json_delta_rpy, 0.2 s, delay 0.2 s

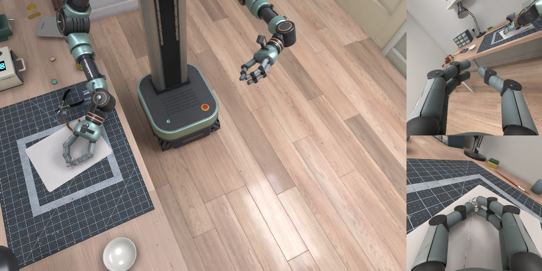R 453 -563 26, 61 -73 -31, -65 -68 32, 4, tips 0 -11 144, 12 11 146, -12 10 145. L 476 88 183, 41 -90 -14, -79 -27 -55, 13, tips 0 15 146, 12 -15 147, -12 -15 147. Camera 995 -355 1027, -40 22 -89, 42 91 4

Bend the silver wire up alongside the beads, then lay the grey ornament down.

{"right": {"grip": 0.21, "thumb": {"thumb_x": 0.0, "thumb_y": -8.8, "thumb_z": 1.5}, "index": {"index_x": 0.0, "index_y": 4.0, "index_z": -1.1}, "middle": {"middle_x": 0.0, "middle_y": 5.0, "middle_z": -0.1}}}
